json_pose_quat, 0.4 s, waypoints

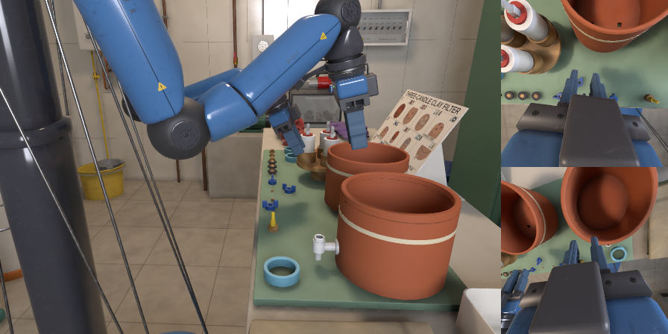R 516 -101 1056, 25 2 -97, -20 -98 -7, 24. L 470 183 959, 47 -1 -88, -30 -94 -15, 25. Base. Camera 262 -709 1223, 8 94 -33, 100 -9 -1
{"right": {"position": [0.516, -0.101, 1.056], "rotation": [0.025, -0.986, 0.105, -0.126], "gripper": 0.024}, "left": {"position": [0.470, 0.183, 0.959], "rotation": [0.035, -0.955, 0.168, -0.241], "gripper": 0.025}, "base": [0.000, 0.000, 0.000]}

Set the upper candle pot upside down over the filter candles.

{"right": {"position": [0.597, 0.003, 1.072], "rotation": [0.015, -0.990, 0.133, -0.032]}, "left": {"position": [0.598, 0.178, 1.022], "rotation": [0.028, -0.949, 0.295, -0.105]}}
